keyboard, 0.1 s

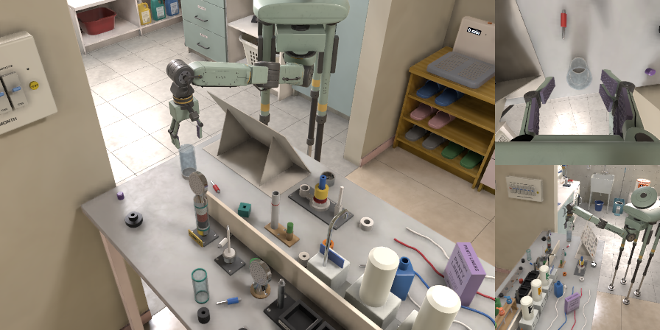R -213 886 1226, 0 100 -1, -84 0 -54, 78. Base. Camera 1944, -1 64 77, 100 1 0

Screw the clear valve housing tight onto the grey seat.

> a2 f6 w2
